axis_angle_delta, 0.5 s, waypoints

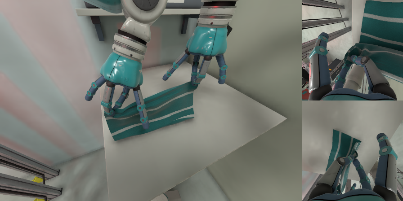R 402 -159 147, 1 0 -100, -98 20 -1, 0, tips 0 -4 124, 75 0 122, 0 9 124, -83 0 119. L 331 62 118, -25 38 -89, 84 -37 -40, 0, tips 0 3 122, 75 0 122, 0 -8 122, -85 0 118. Base. Head -6 42. Camera 159 -9 298, 74 -8 -67, -10 -99 0

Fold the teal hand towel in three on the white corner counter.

right position: -1.6 -0.1 2.1; rotation: -0.86 -0.03 0.51 0.3; thumb: 0.0 2.8 -2.3; index: 0.0 0.0 0.0; middle: 0.0 -3.8 -3.4; ring: 0.0 0.0 0.0
left position: -1.9 -0.1 1.3; rotation: 0.89 -0.26 0.37 2.7; thumb: 0.0 -2.5 -2.1; index: 0.0 0.0 0.0; middle: 0.0 3.5 -3.2; ring: -0.1 0.0 0.0
base: 0.0 0.0 0.0
